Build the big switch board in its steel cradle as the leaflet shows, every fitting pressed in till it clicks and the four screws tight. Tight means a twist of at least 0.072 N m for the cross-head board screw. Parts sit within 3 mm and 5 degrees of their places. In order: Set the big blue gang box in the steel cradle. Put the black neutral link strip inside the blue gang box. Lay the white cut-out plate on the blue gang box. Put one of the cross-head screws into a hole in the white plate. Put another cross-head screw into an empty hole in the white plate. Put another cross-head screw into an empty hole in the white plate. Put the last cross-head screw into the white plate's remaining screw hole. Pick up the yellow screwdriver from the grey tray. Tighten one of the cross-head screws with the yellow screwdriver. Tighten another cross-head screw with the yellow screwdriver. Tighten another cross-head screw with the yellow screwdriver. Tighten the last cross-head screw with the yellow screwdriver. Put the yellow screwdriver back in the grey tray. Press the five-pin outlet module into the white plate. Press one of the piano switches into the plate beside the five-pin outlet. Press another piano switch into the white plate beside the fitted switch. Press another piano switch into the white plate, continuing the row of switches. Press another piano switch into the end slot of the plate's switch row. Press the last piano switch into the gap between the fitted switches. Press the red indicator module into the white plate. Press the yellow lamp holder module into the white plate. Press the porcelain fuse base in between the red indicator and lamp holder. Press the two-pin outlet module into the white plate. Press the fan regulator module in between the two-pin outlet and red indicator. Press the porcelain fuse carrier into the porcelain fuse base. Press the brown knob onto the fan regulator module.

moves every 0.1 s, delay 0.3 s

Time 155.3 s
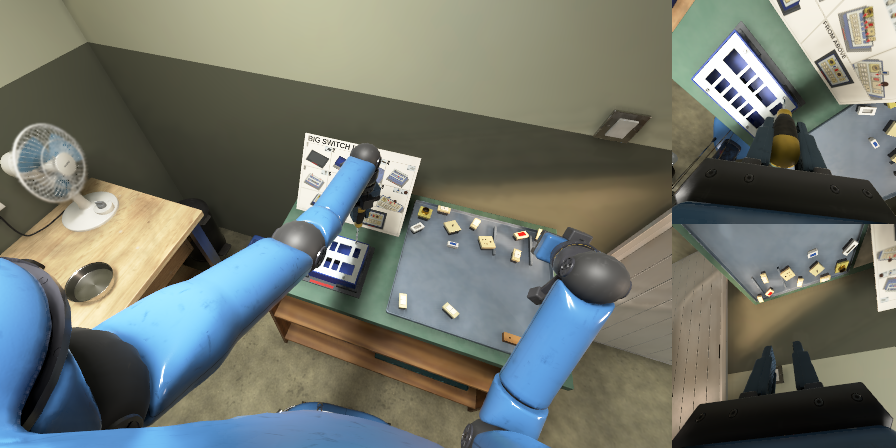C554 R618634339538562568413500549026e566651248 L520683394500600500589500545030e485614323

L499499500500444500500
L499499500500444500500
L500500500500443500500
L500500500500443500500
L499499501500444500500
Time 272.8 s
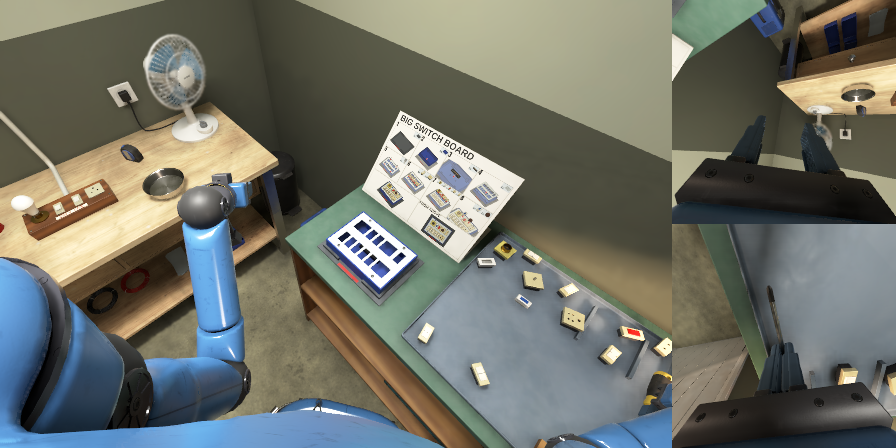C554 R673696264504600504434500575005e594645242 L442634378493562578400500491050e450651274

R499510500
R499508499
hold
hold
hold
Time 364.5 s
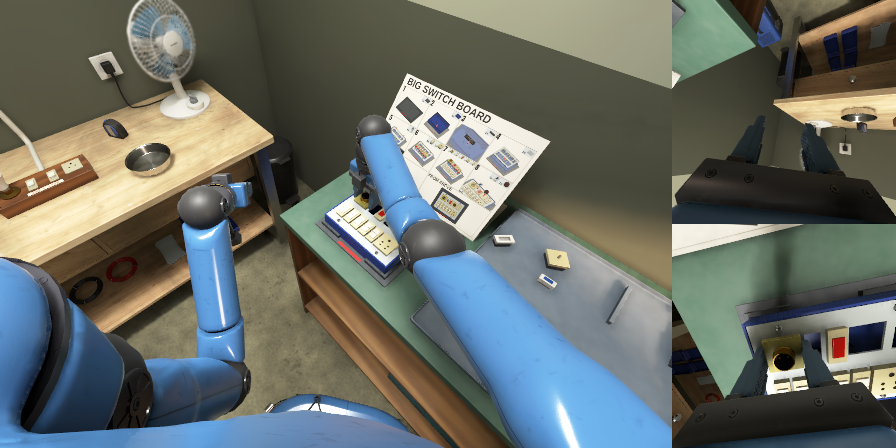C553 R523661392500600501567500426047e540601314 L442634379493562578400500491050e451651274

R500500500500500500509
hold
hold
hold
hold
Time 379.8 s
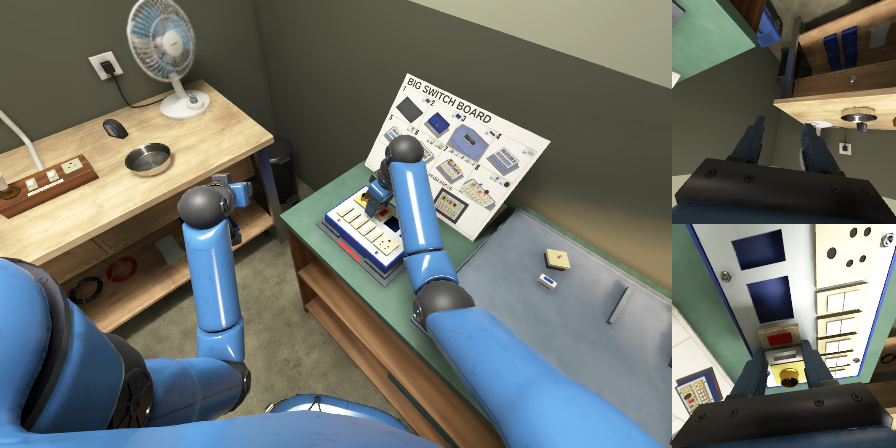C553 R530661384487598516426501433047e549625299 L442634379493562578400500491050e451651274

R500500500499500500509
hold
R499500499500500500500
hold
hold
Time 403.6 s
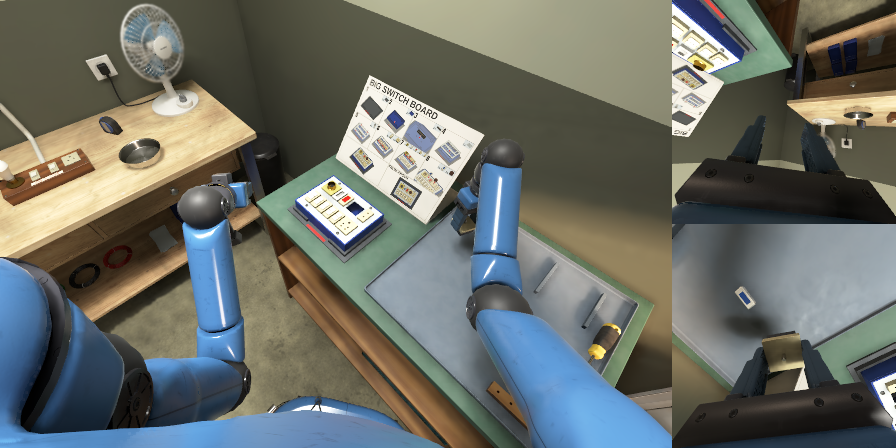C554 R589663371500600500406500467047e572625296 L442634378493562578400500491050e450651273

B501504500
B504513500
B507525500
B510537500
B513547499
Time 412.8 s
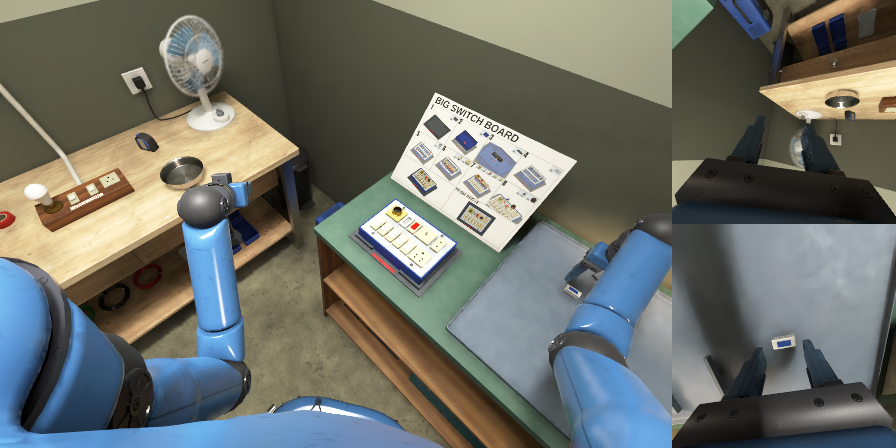C554 R658676332500600500431500572052e602628277 L442634378493562578400500491050e450651274

R500518500
R500514500
R500508500
R500503500
hold
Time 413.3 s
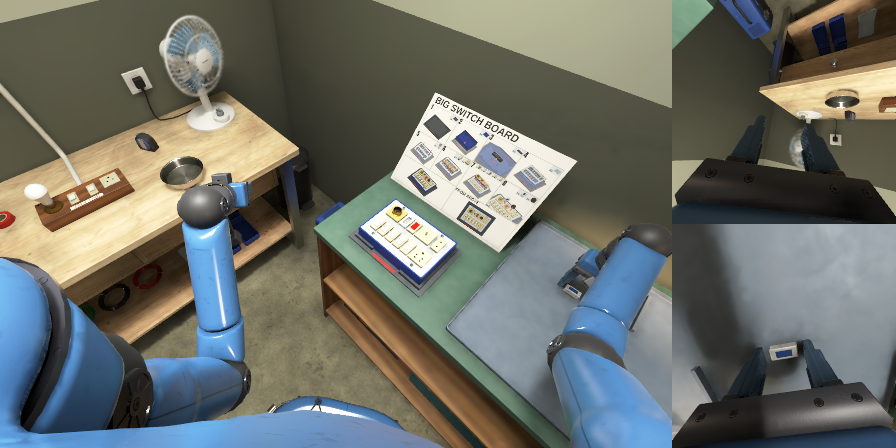C554 R658684332500600500432500573052e601629276 L442634378493562578400500491050e450651274

R500500500500500500460
R500500500500500500460
R500499500500500500460
R500499500500500500460
R500500500500500500462
hold
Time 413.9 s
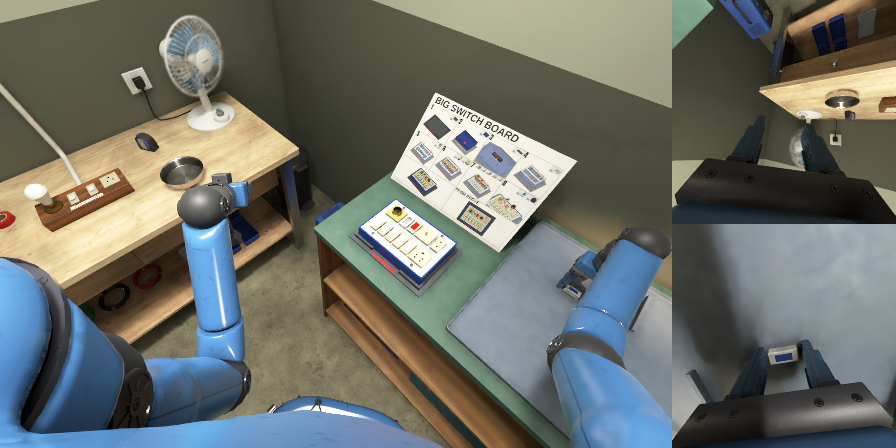C554 R658686332500600500432500573041e601629276 L442634378493562578400500491050e450651274

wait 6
R500489500
R499476500500499500500
R494460502501497500500
R487452506501494500500
R470462515501488498500
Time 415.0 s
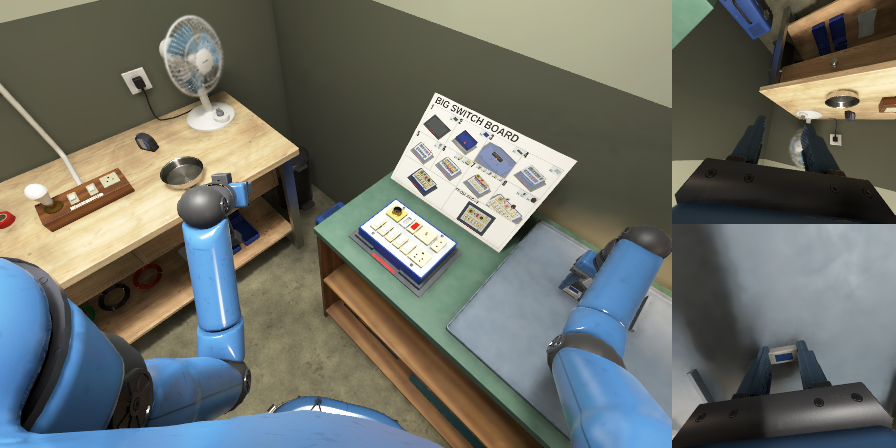C554 R658684332500600500432500573037e601629276 L442634378493562578400500491050e450651274

R455478524502482497500
R446491528502479498500
R444498528502477499500
R443500528501474499500
R444500528501473499500
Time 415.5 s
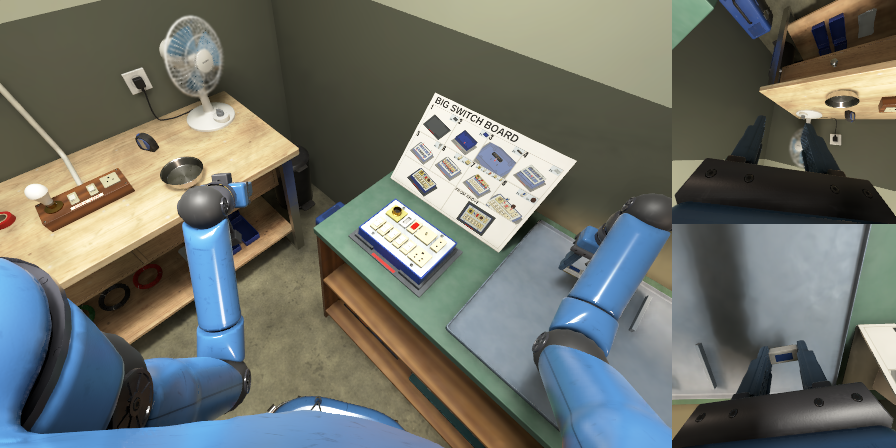C553 R645665339503600503419501559037e595631279 L442634378493562578400500491050e450651274

R444500527500473499500
R444500527499473500500
R443500527499472500500
R443500527498472500500
R444499527497473501500
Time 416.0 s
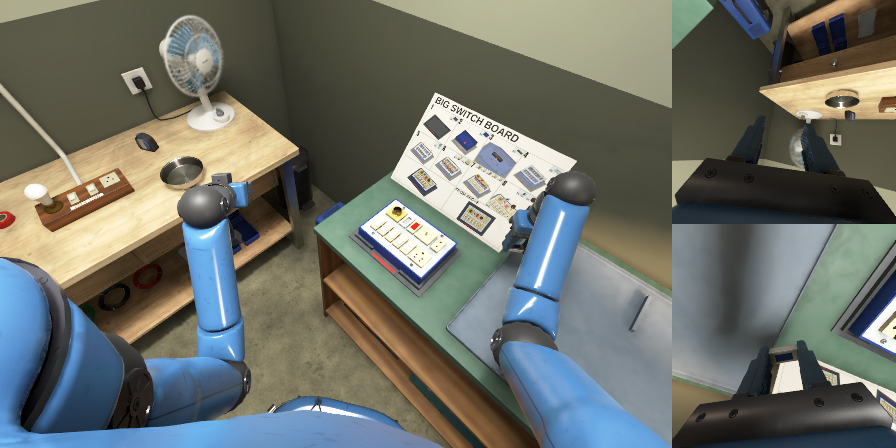C554 R614664355503600506401503514037e581634283 L442634378493562578400500491050e450651274

R444499527496475501500
R444499526497476501500
R445499526498478501500
R449500525500481500500
R456502522501485500500
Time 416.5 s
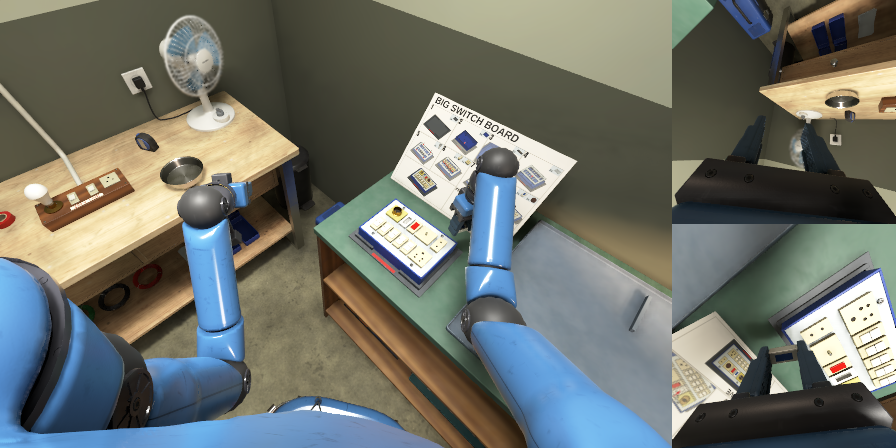C554 R583665370501600501407501463037e569628294 L442634378493562578400500491050e450651274

R468505515500490501500
R480507510500494501500
R491507505
R497506501
R500504499
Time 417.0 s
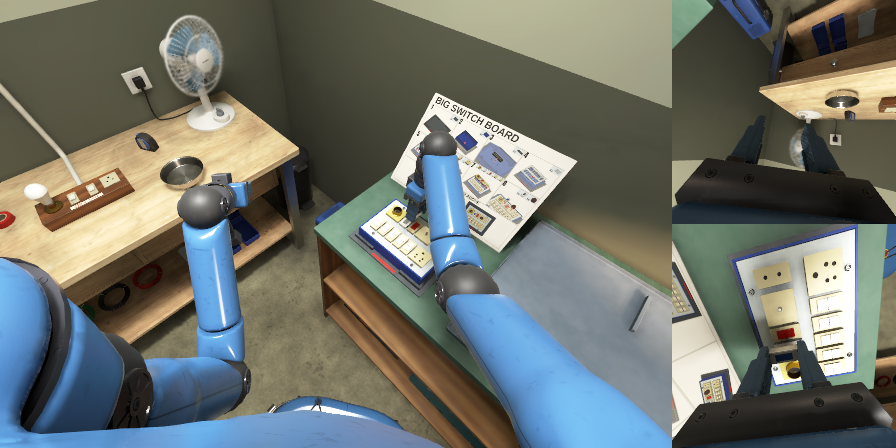C554 R557666382500600499424500434037e558619303 L442634378493562578400500491050e451651273

R501502500
hold
R500500500
hold
hold
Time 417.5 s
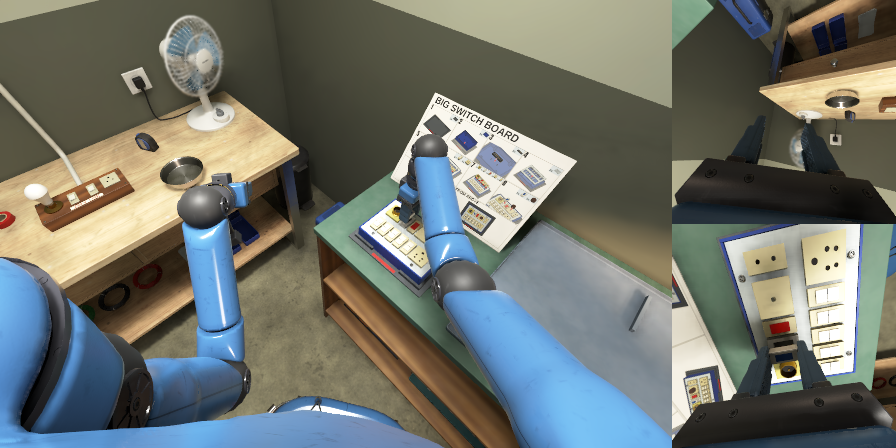C554 R555669384500600500426499433037e556618304 L442634378493562578400500491050e450651274

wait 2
R501502499
R501505499
R500507499
R500507499
R500507499
R500508500
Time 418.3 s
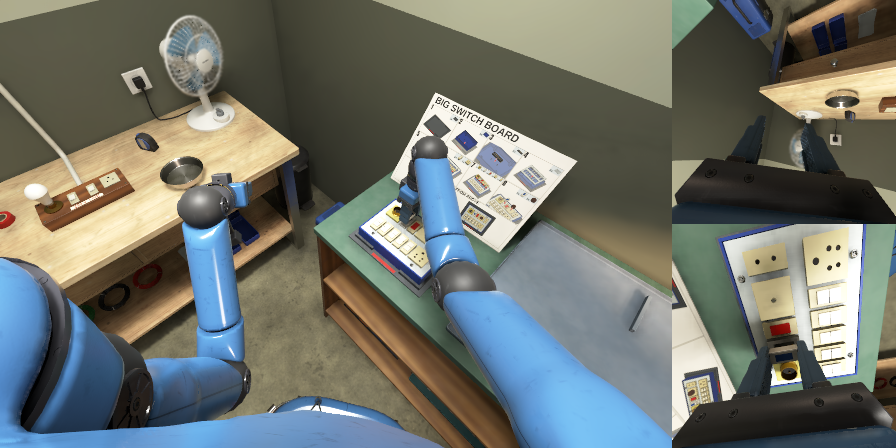C554 R555670383500600500426499433037e556618304 L442634378493562578400500491050e450651274

R500510500
R500511500500499500500
R500510500
R500508500500500500500
hold
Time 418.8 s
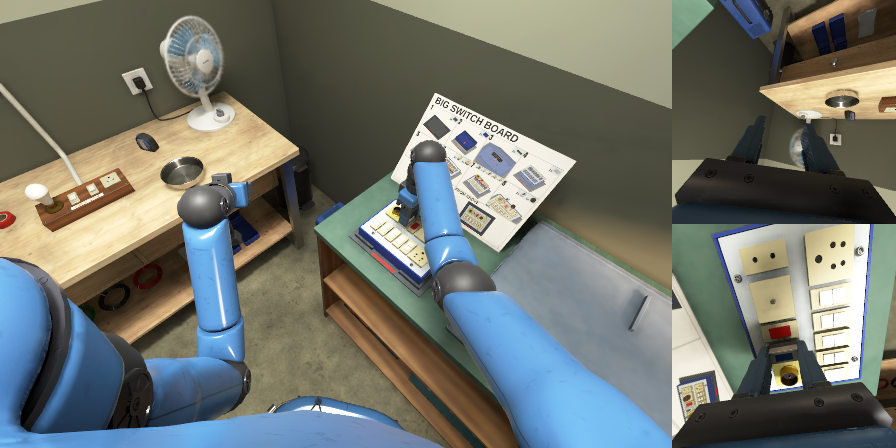C553 R555673384500600500426500433037e556619304 L442634379493562578400500491050e451651274

hold
R500504500
R500501500499500500510
R500500500
hold
hold
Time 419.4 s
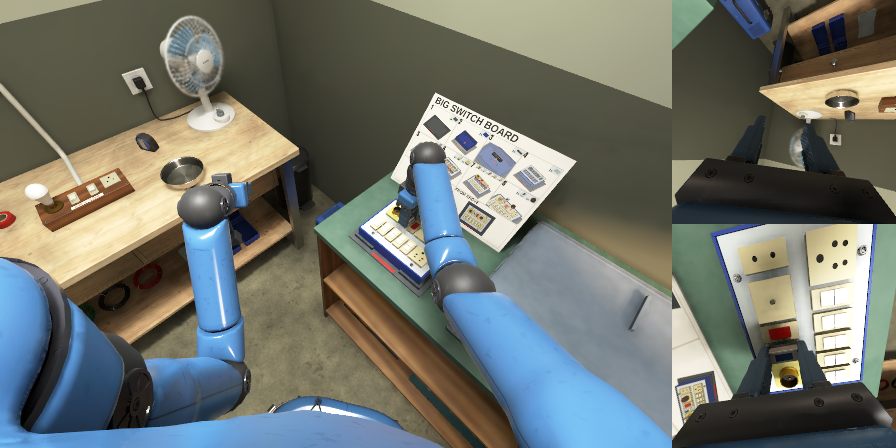C553 R555673384500600500426500433037e556619304 L442634378493562578400500491050e451651274

hold
hold
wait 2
R502489497501501500491
R506480492501502500500
R515483480503507500500
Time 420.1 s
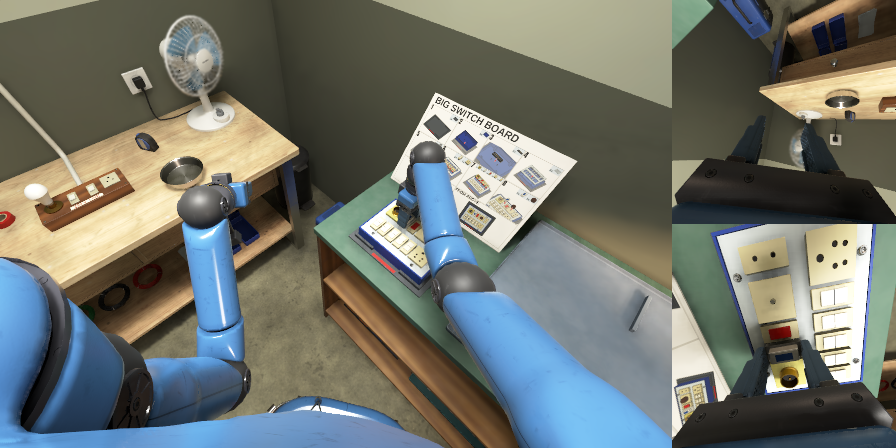C554 R555673383500600500426500433047e556619304 L442634378493562578400500491050e450651274

R525489468505513499500
R532494459507518499500
R537498454510522499500
R539500451511525499500
R540500449509527500500
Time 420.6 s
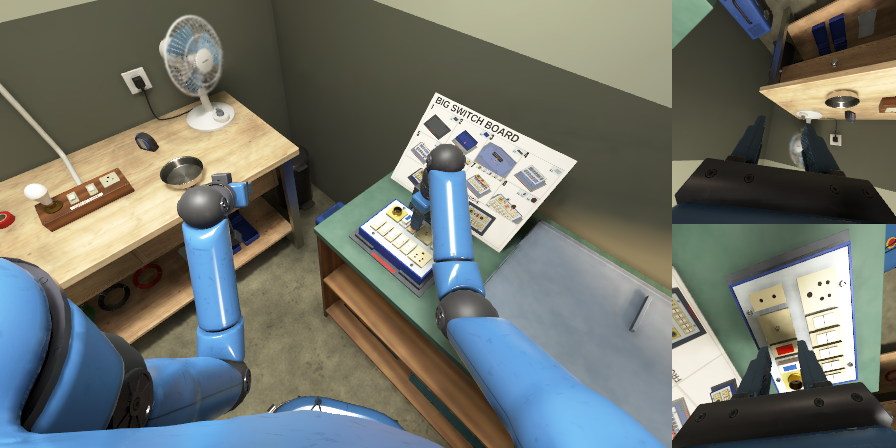C554 R563666373501600507417505444038e559628295 L442634378493562578400500491050e451651273

R540501449507528500500
R540501449506530500500
R541501448505531501500
R541500447504532501500
R541500447503534500500
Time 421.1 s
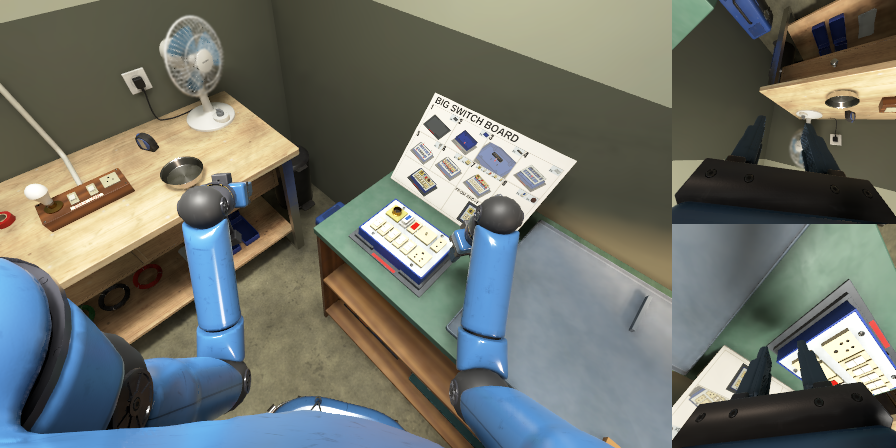C553 R584665346509597522401511492038e564646267 L442634378493562578400500491050e450651274

R541501447503534500500
R541501446503534500500
R541500446503535500500
R541500446503535500500
R541500446502534500500
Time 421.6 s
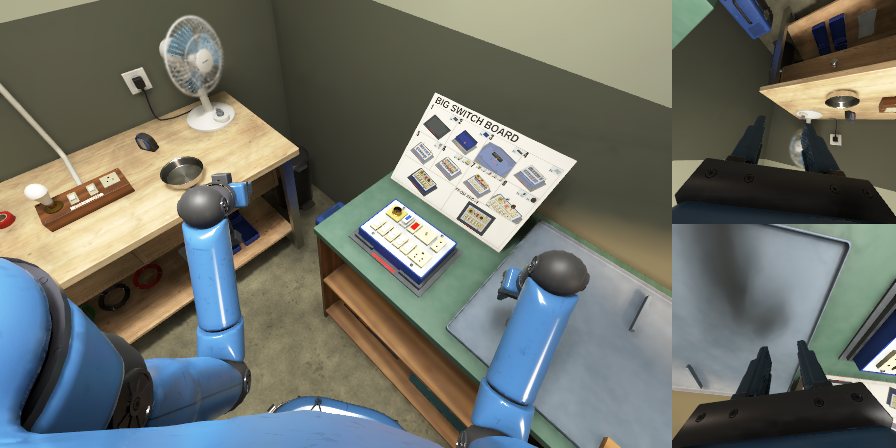C554 R607665317521596521415508552038e564652246 L442634378493562578400500491050e450651274

R540500446502534499500
R540501445502534499500
R540501445502532499500
R540500445503531499500
R540500446503530500500
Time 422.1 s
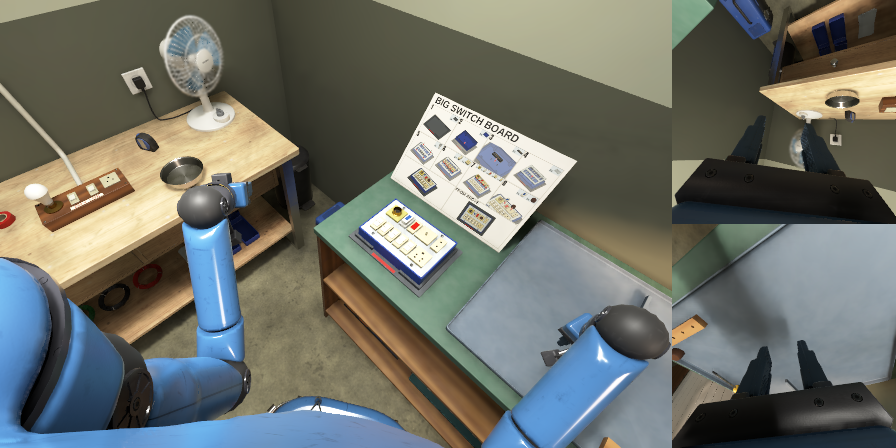C554 R629665287531595509464503593038e561653236 L442634378493562578400500491050e450651274

R540500446502529500500
R540500446501527501500
R539501446502525501500
R537503448502522502500
R533508452501519504500
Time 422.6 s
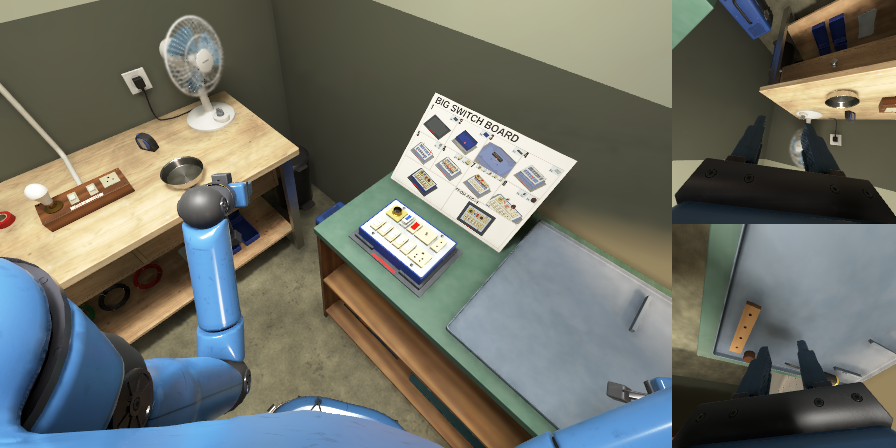C554 R650665257532595496520497598038e567653236 L442634378493562578400500491050e450651274

R524515464501514506500
R512521481500508507500
R504519493499503506500
R500513499
R500507500
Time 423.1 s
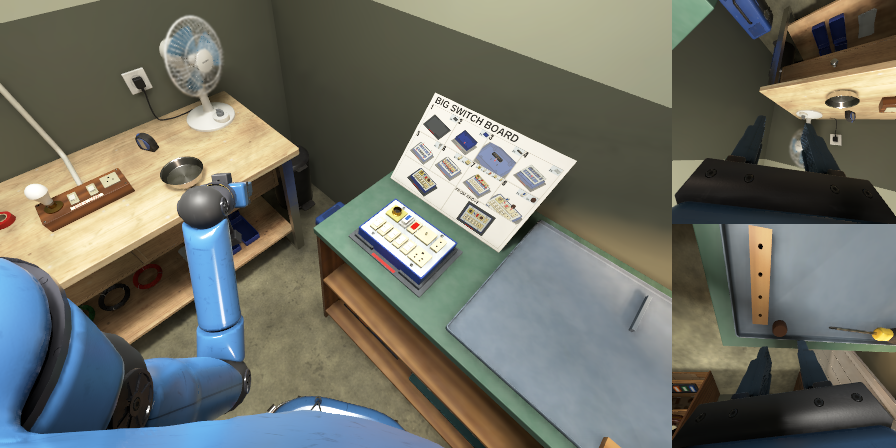C553 R666670233521597490552497586038e582650234 L442634378493562578400500491050e450651274

R500504500500500500500
hold
R500501500
hold
hold
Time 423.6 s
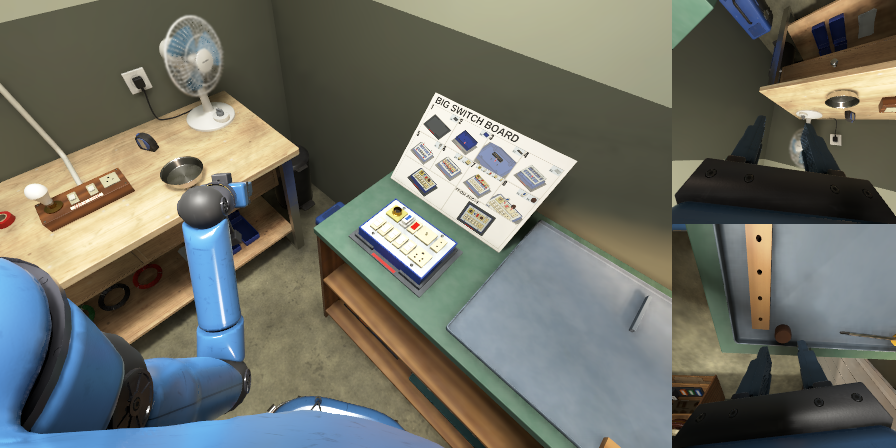C554 R667676232517598489553500585038e584649234 L442634378493562578400500491050e451651274

hold
hold
R500507500
R500514500
R500518500
R500518500
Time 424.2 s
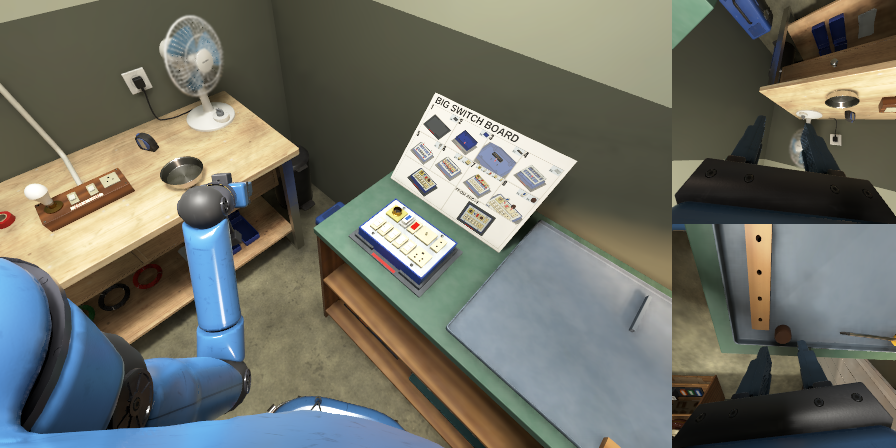C554 R667676233517598489553500585038e583649234 L442634378493562578400500491050e450651274

R500513500
R500508500
R500504500
hold
hold
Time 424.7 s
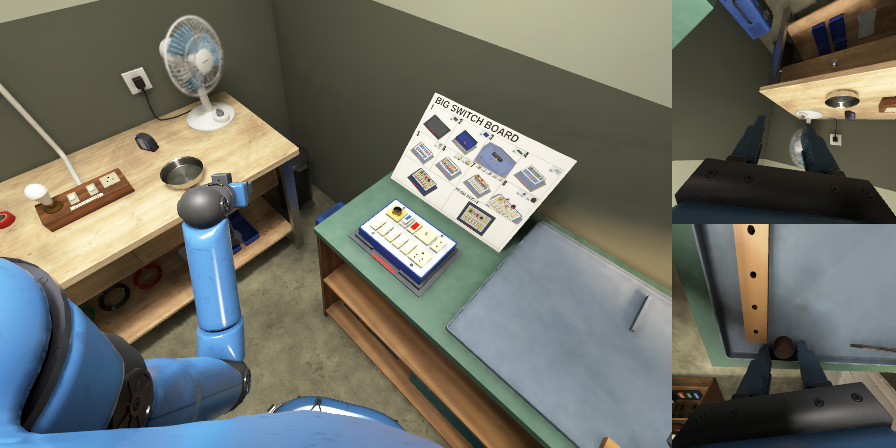C554 R667685233517598489553500585038e581650234 L442634378493562578400500491050e450651274

R500500500500500500462
hold
hold
hold
hold
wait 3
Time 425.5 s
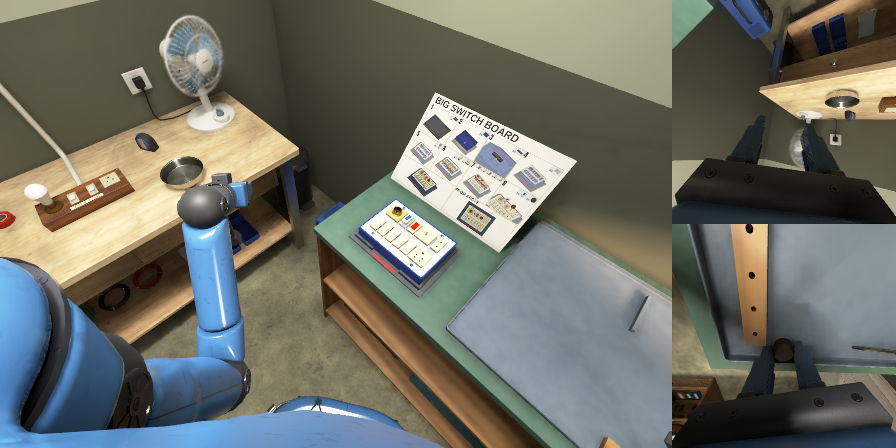C554 R667686233517598489553500585028e580650234 L442634378493562578400500491050e450651274

R500487500
R500473501500500498500
R499456504500498492500
R495446511501496487500
R482457528501492490500
R469476544501488495500
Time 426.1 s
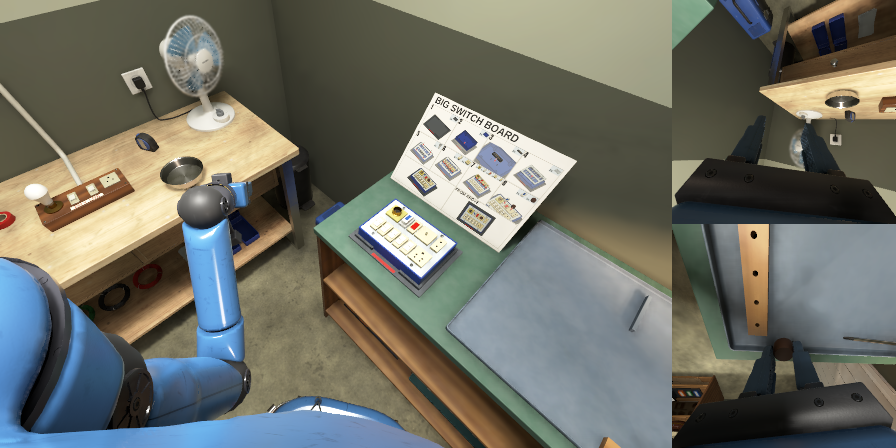C554 R667678233520597489553498585027e581650234 L442634378493562578400500491050e450651274

R463490553501485497500
R461498556501484498500
R461501556502483499500
R461501556503481500500
R460501556502480501500
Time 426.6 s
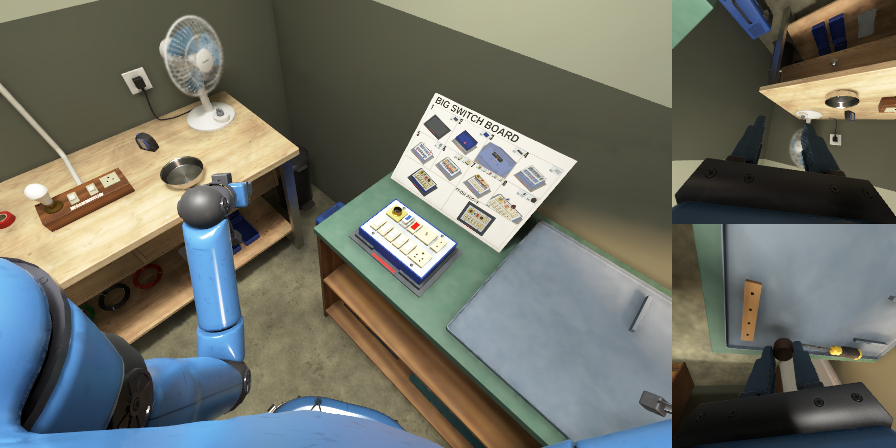C554 R653661254535593497533490594027e572652236 L442634378493562578400500491050e451651274

R459501557502480502500
R459501557502480502500
R459501557501479502500
R459501556501478501500
R458500556501478501500
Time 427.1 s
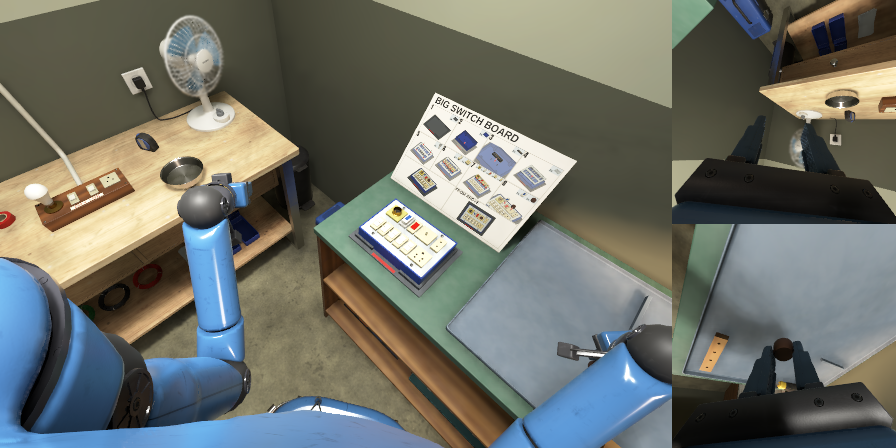C553 R631661285534593512499488599027e562653236 L442634378493562578400500491050e451651274

R458500556500479502500
R459501556499479502500
R459501556499479501500
R458500555498480501500
R458500555497481501500
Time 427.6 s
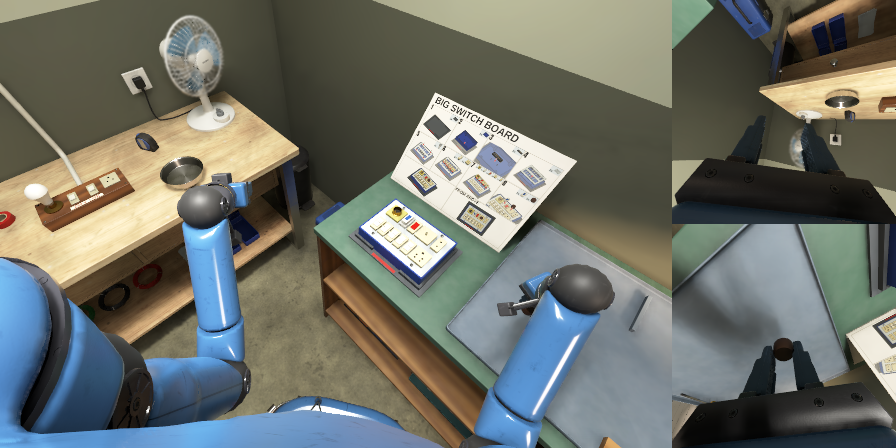C553 R609662316525594524460488591027e563652243 L442634378493562578400500491050e451651274

R459500555496482500500
R459500554495483500500
R459501553494484500500
R461501550493486501500
R464501546493488501500
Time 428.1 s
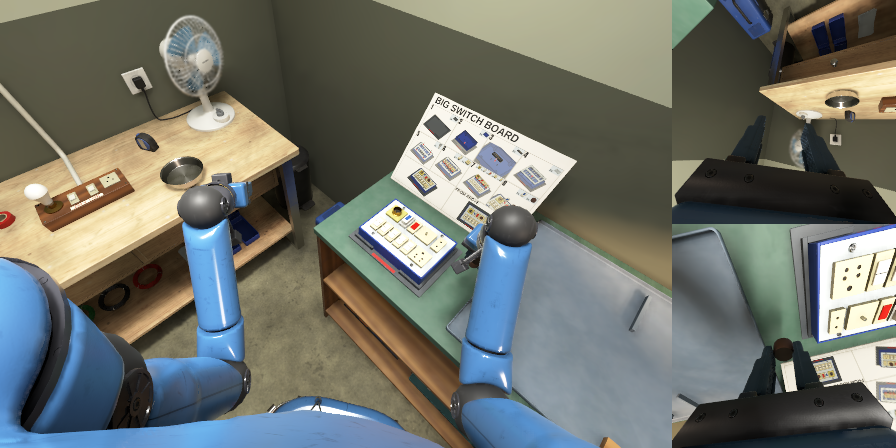C554 R586662346516596524431493572027e564648262 L442634378493562578400500491050e450651274

R472504536496491500500
R481507525499494499500
R491508513500497500500
R497507504
R500506500
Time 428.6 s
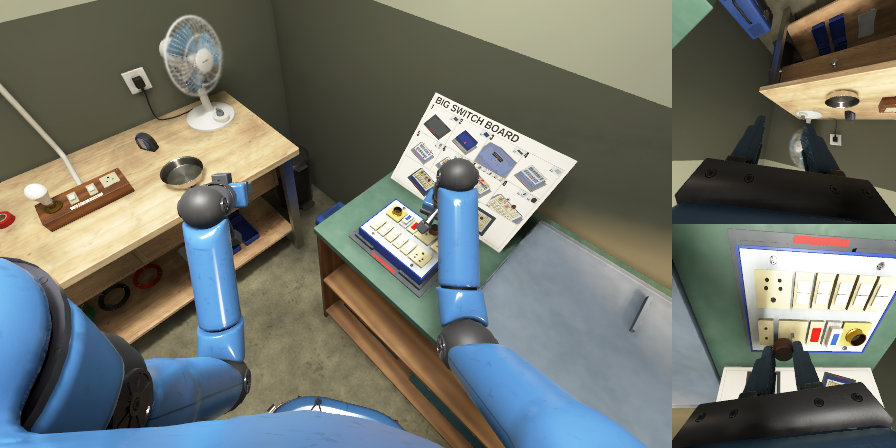C554 R568663369511598517417500556027e560636284 L442634378493562578400500491050e451651273

hold
R500501500
hold
hold
hold
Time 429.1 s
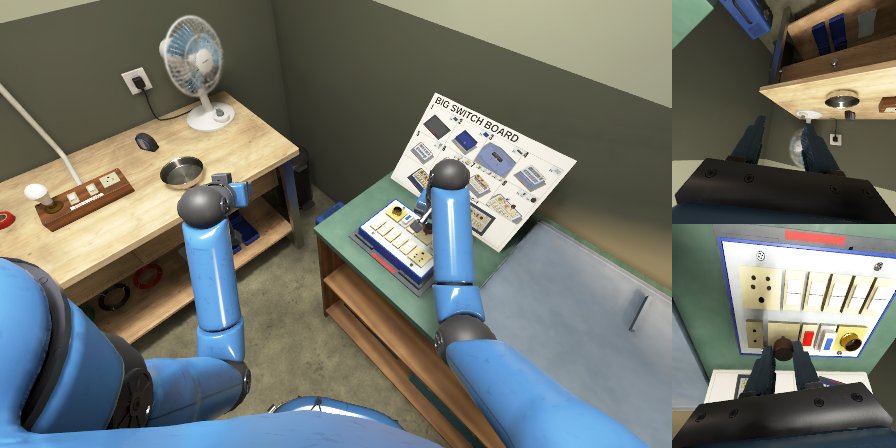C554 R567666372511598517416500554027e559635286 L442634378493562578400500491050e450651274

R500500499
hold
R500500500
hold
R500500500
R500503499
R500506499
R500507499
R499507500
R499509500
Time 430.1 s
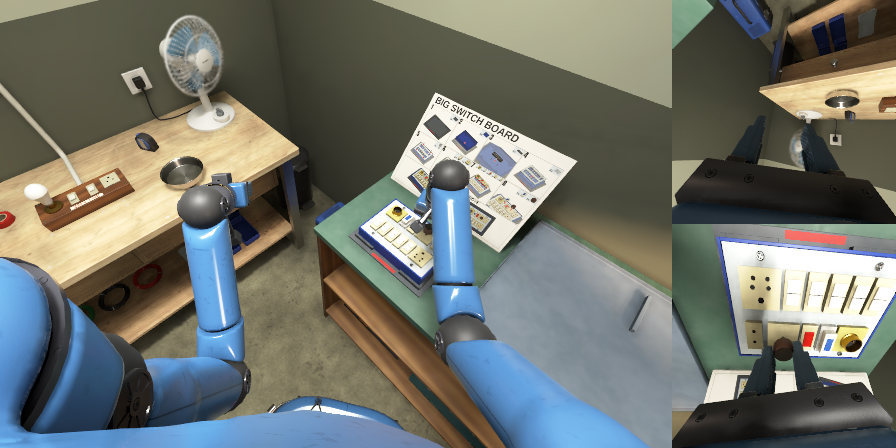C554 R567667371511598517416500554027e559636286 L442634378493562578400500491050e450651274

R500511499
R500511500
R500513500
R500513499
R500513499
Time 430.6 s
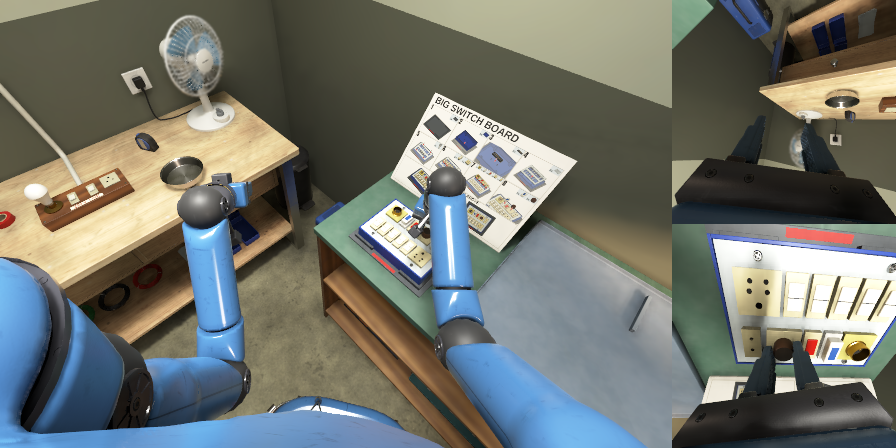C554 R566671371511598517416500554027e559637285 L442634378493562578400500491050e451651274

hold
hold
R500507499
R500501499498499500510
R500500499498499500509
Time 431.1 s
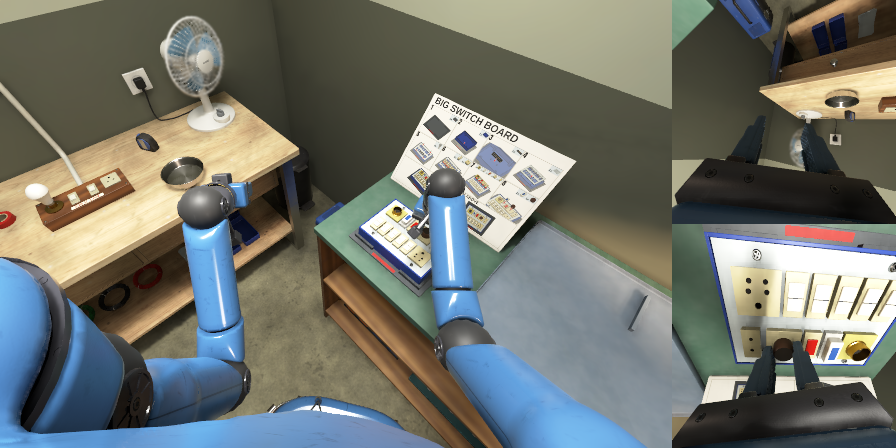C553 R567672372511598518416500554027e559637285 L442634379493562578400500491050e451651274

hold
R500500499500500500500
hold
hold
hold
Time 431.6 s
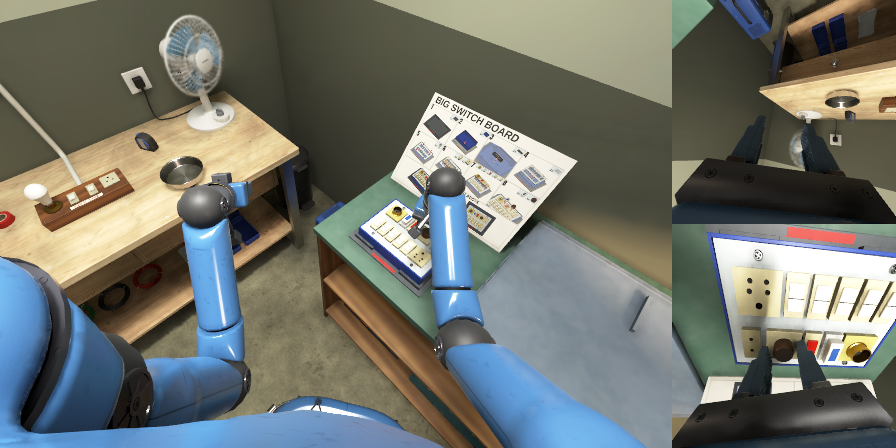C554 R566672371511598517416500554037e558637285 L442634378493562578400500491050e450651274

hold
R500490500
R500478500
R500462501503500500500
R500449501507500500534
R500443500511500499500
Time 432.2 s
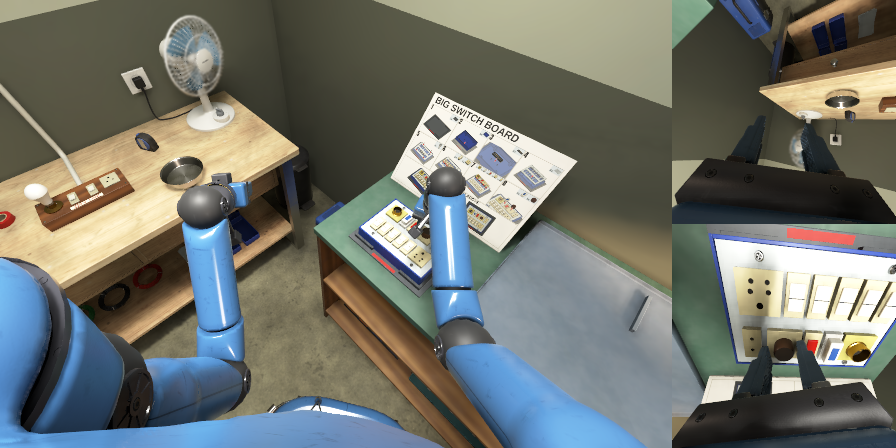C554 R566670371511598517416500554036e558636285 L442634378493562578400500491050e450651273

R500444496515500499500
R499457485516500499500
R499473475514501499500
R499487475510500500500
R499496480505500500500
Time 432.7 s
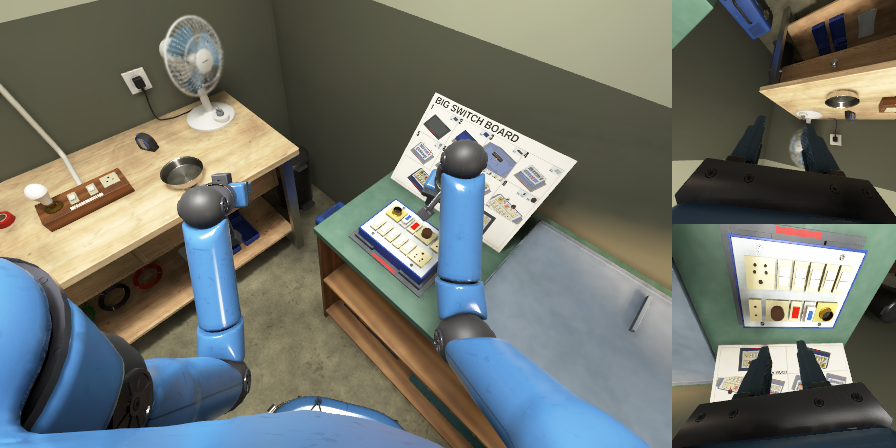C554 R566643371512594533415492553043e558635287 L442634378493562578400500491050e450651273

R499500487502500500500
R499501493501500500500
R500501497
R500500498
hold
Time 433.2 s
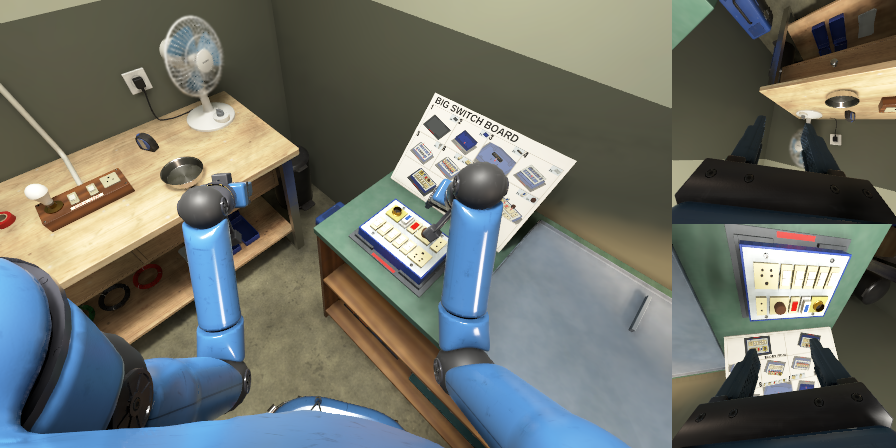C553 R566635360513587548416484551070e558642276 L442634378493562578400500491050e450651274

R500500499
R500500500501500500500
R500500500
hold
hold
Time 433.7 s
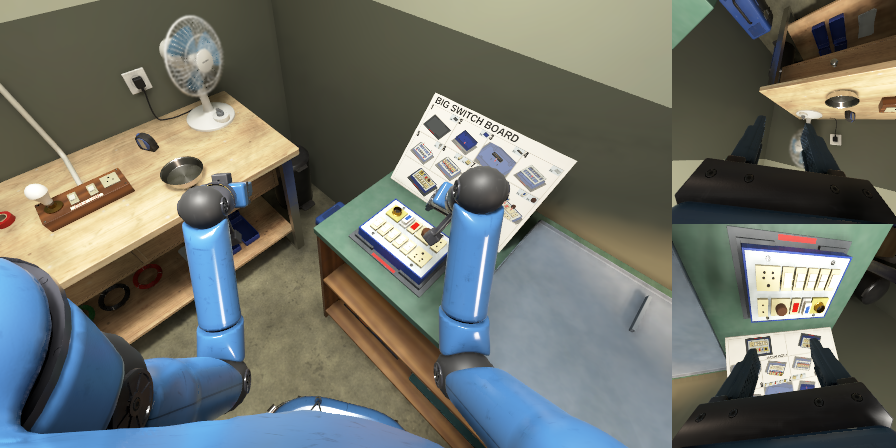C554 R566636359513587548416484551070e558642275 L442634378493562578400500491050e450651274

hold
hold
hold
hold
hold
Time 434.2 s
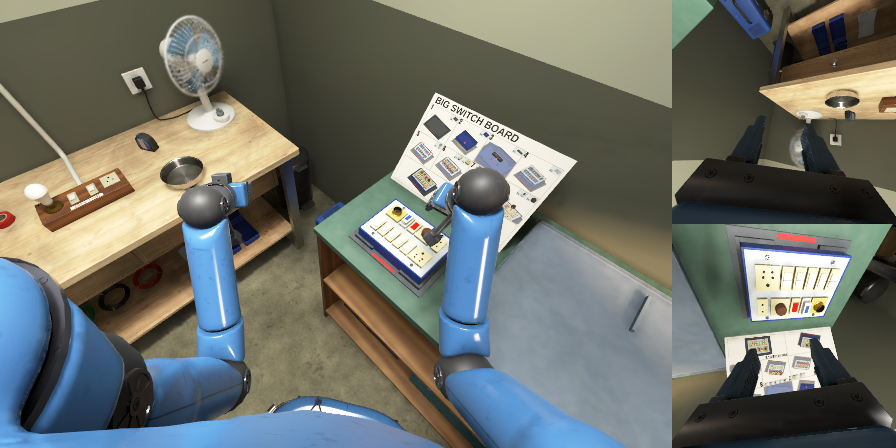C554 R566636359513586549416483551070e558643274 L442634378493562578400500491050e450651274

hold
hold
hold
hold
hold
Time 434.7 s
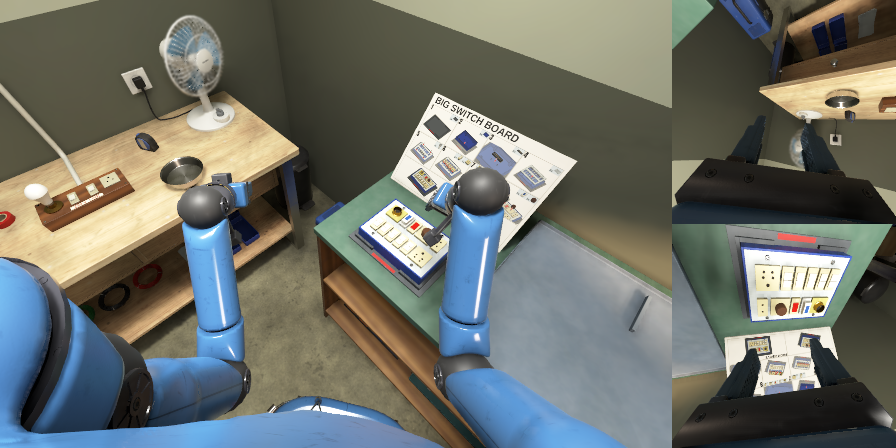C554 R566636359513586549416483551070e558643274 L442634378493562578400500491050e450651274

done
